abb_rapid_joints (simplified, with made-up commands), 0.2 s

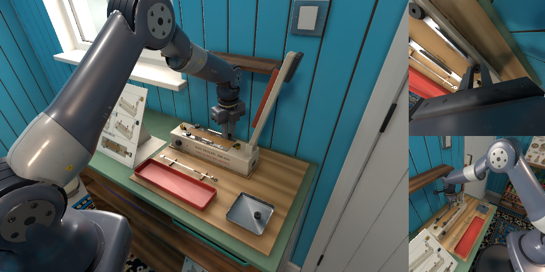R joints 39 61 61 1 56 -69, 518 -363 105, 4 -2 -100, 50 -86 3, 18. Torso joints 584. Base. Camera -168 -311 600, 81 4 -59, 1 -100 -6
MoveAbsJ [38.8,60.6,60.7,0.9,56.4,-69.5], v10, fine, tool0;
g_MoveTo 18.2;
Set_torso [584.3];
Set_base [0.0,0.0,0.0];

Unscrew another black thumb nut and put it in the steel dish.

MoveAbsJ [38.7,60.5,60.8,0.4,56.2,-96.1], v10, fine, tool0;
g_MoveTo 15.4;
Set_base [-0.1,0.0,0.0];
